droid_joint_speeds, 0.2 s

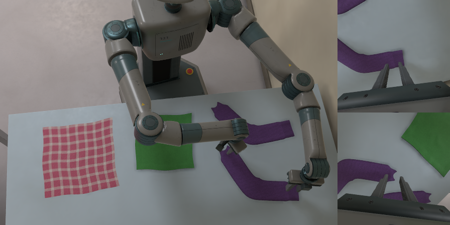R joints 97 2 -99 85 -83 82 -25, 585 101 869, 0 0 -100, -96 -28 0, 42. L joints 88 26 -82 44 84 -85 -3, 838 317 870, 13 -5 -99, 35 93 0, 34. Torso joints 609. Base. Camera 889 -307 2430, -32 13 -94, 29 96 3

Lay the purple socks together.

[-0.14, -0.05, -0.11, -0.06, -0.19, -0.16, 0.05, 0.67, -0.11, -0.03, -0.11, -0.15, 0.06, 0.20, -0.11, 0.73, 0.012, 0.000, 0.000, 0.00]
